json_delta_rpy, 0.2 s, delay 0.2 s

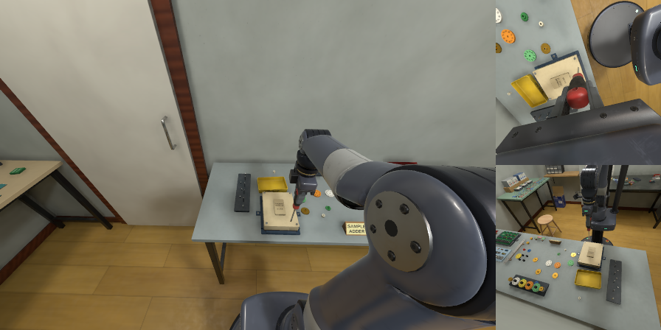R 406 -19 1045, 1 0 -100, -100 6 -1, 31. Base. Camera 26 155 1505, 77 1 -64, 2 -100 0

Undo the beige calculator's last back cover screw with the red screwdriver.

{"arm": {"position": {"x": -0.4, "y": -8.5, "z": -0.2}, "rotation": {"roll": 0.2, "pitch": -0.5, "yaw": -23.4}, "grip": 0.20}}
